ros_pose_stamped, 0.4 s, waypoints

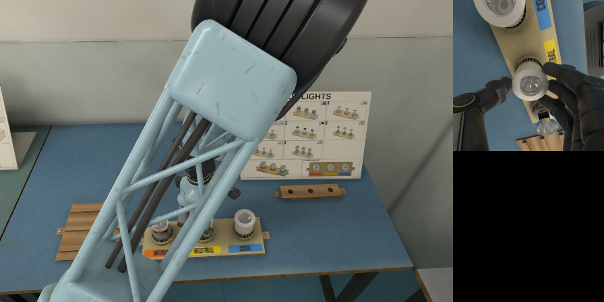R 474 -183 91, -2 -1 -100, -93 37 1, 54, tips 0 -37 176, 30 30 177, 0 40 178, -30 29 177. Base. Camera -16 -194 873, 69 -7 -72, -8 -100 2
pose: {position: {x: 0.4740, y: -0.1831, z: 0.0907}, orientation: {x: 0.563, y: -0.826, z: 0.000, w: 0.011}}
gripper: {position: 0.0539}
thumb: {thumb_x: 0.0000, thumb_y: -0.0371, thumb_z: 0.1762}
index: {index_x: 0.0303, index_y: 0.0300, index_z: 0.1775}
middle: {middle_x: 0.0000, middle_y: 0.0401, middle_z: 0.1783}
ring: {ring_x: -0.0303, ring_y: 0.0294, ring_z: 0.1775}
base: {forward: 0.0000, left: 0.0000, turn_left: 0.000}

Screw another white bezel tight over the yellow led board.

pose: {position: {x: 0.4726, y: -0.1863, z: 0.0901}, orientation: {x: 0.189, y: -0.982, z: -0.002, w: 0.007}}
gripper: {position: 0.0384}
thumb: {thumb_x: 0.0000, thumb_y: -0.0291, thumb_z: 0.1742}
index: {index_x: 0.0303, index_y: 0.0291, index_z: 0.1775}
middle: {middle_x: 0.0000, middle_y: 0.0282, middle_z: 0.1767}
ring: {ring_x: -0.0303, ring_y: 0.0288, ring_z: 0.1765}
